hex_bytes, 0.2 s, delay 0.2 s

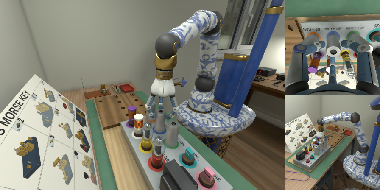R 77 287 429, 0 100 1, -11 1 -99, 48, tips 0 -30 145, 28 17 145, -28 17 146. Base. Camera 434, 1 44 90, 100 -1 0

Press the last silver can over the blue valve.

8008007A08008008009EB8007F47FA800800800800800800800800800
